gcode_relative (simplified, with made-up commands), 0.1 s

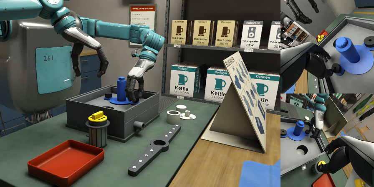R 456 -161 214, 0 0 -100, 86 51 0, 49, tips 15 15 125, 24 79 125, 6 79 125. L 526 13 107, 0 0 -100, -1 100 0, 32, tips 9 -25 123, 24 -73 125, 7 -73 125. Base. Camera 932 -725 348, -45 85 -26, 88 47 3

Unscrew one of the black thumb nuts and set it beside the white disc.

T1 G91 G1 X0.0 Y0.0 Z0.0 A0.0 B0.0 C0.0 S48.9
T2 G91 G1 X-6.4 Y-0.3 Z-0.1 A0.0 B0.0 C0.0 S41.0
T2 M100 (thumb) 1.1 1.2 0.0
